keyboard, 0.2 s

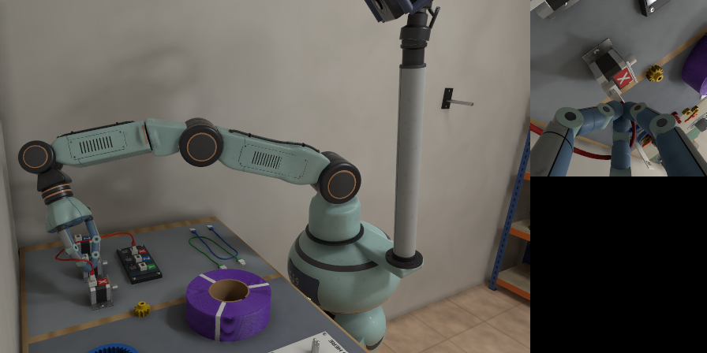R -363 461 784, 46 84 -28, 75 -54 -39, 1, tips 0 -4 145, 2 10 149, -9 9 151. Base. Camera 552, 2 29 96, 100 -6 0

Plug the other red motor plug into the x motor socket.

> w1 x1
